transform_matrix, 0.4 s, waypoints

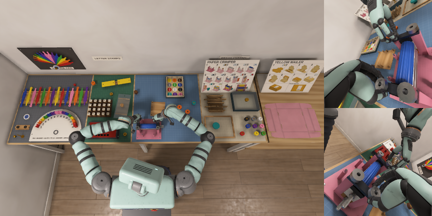R 505 -76 138, 0 0 -100, -1 100 0, 17, tips 14 25 104, 20 55 105, 2 53 104. L 505 77 137, -1 2 -100, -78 62 2, 17, tips 11 -25 104, 21 -55 105, 6 -54 104. Base. Camera 103 -98 1420, 37 -1 -93, -1 -100 0
right matrix: -1.000 -0.009 0.000 0.505 -0.009 1.000 -0.005 -0.076 0.000 -0.005 -1.000 0.138; gripper: 0.017; thumb: 0.014 0.025 0.104; index: 0.020 0.055 0.105; middle: 0.002 0.053 0.104
left matrix: -0.624 -0.781 -0.009 0.505 -0.781 0.624 0.017 0.077 -0.008 0.018 -1.000 0.137; gripper: 0.017; thumb: 0.011 -0.025 0.104; index: 0.021 -0.055 0.105; middle: 0.006 -0.054 0.104
base: 0.000 0.000 0.000

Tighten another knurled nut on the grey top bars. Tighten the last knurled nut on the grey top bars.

right matrix: -0.890 0.455 -0.003 0.505 0.455 0.890 -0.001 -0.075 0.002 -0.002 -1.000 0.139; gripper: 0.004; thumb: 0.017 0.059 0.086; index: 0.017 0.036 0.098; middle: 0.004 0.038 0.096
left matrix: -0.935 -0.355 0.001 0.506 -0.355 0.935 0.005 0.076 -0.003 0.004 -1.000 0.138; gripper: 0.003; thumb: 0.017 -0.059 0.086; index: 0.017 -0.037 0.097; middle: 0.005 -0.040 0.097
base: 0.000 0.000 0.001
